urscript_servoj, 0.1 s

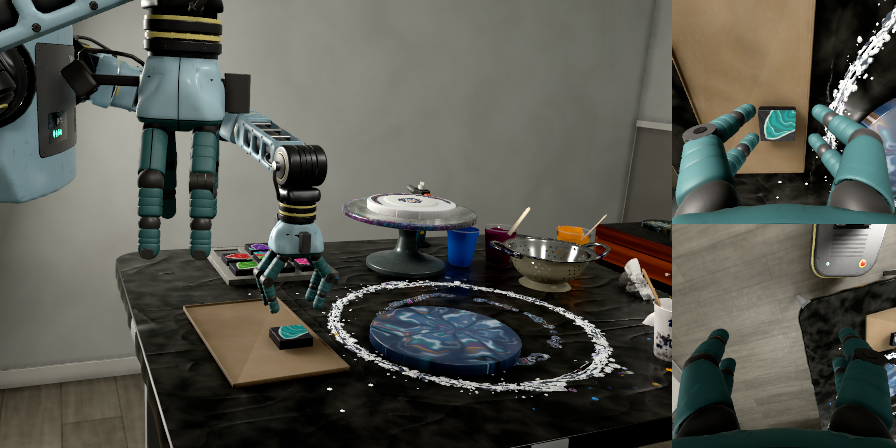R joints -57 80 84 121 99 -115 -67, 320 -430 308, 0 0 -100, 0 100 0, 112, tips 19 -66 131, 19 66 131, -19 66 131, -19 -66 131. L joints 76 24 -94 91 -103 81 83, 458 54 66, -1 1 -100, 97 25 -1, 58, tips 19 37 131, 19 -37 131, -19 -37 131, -19 37 131. Torso joints 680. Base. Camera 365 -987 440, 15 96 -23, 99 -14 6
servoj([-0.9966, 1.3996, 1.4656, 2.1086, 1.7355, -2.0141, -1.1617]) # right
rq_move(0) # right
set_thumb([0.019, -0.066, 0.131]) # right
set_index([0.019, 0.066, 0.131]) # right
set_middle([-0.019, 0.066, 0.131]) # right
set_ring([-0.019, -0.066, 0.131]) # right
servoj([1.3234, 0.4204, -1.6373, 1.5931, -1.8000, 1.4195, 1.4550]) # left
rq_move(123) # left
set_thumb([0.019, 0.037, 0.131]) # left
set_index([0.019, -0.037, 0.131]) # left
set_middle([-0.019, -0.037, 0.131]) # left
set_ring([-0.019, 0.037, 0.131]) # left
set_torso([0.680])
set_base([0.000, 0.000, 0.0000])

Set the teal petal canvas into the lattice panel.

servoj([-0.9960, 1.4003, 1.4660, 2.1099, 1.7374, -2.0141, -1.1594]) # right
servoj([1.3015, 0.3408, -1.6458, 1.5417, -1.8227, 1.4022, 1.4963]) # left
set_base([0.000, 0.000, 0.0002])
